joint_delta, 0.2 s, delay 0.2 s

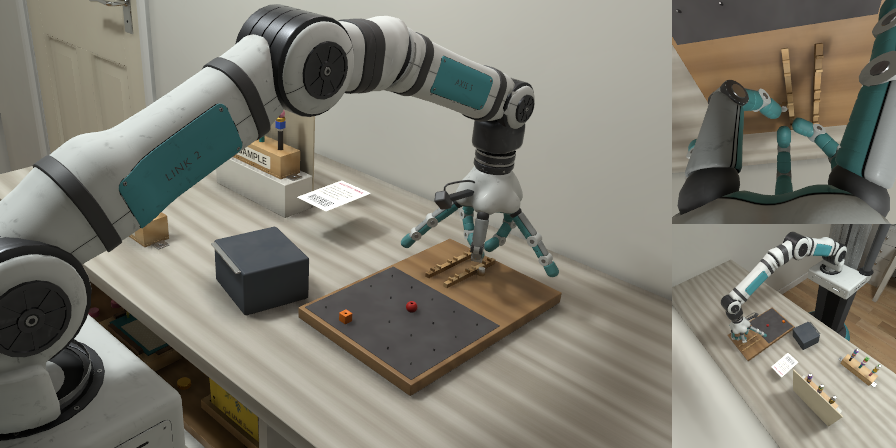R joints 3 58 54 0 68 -29, 771 -32 63, 0 1 -100, 90 44 0, 21, tips 0 -19 132, 113 -37 129, 11 15 132, -11 15 133, -113 -37 129. Torso joints 614. Base. Camera -111 -565 622, 64 62 -46, 71 -70 3

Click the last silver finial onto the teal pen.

R510526465497506483499t500500500i500500500m500500500r500500500l500500500 B500500500
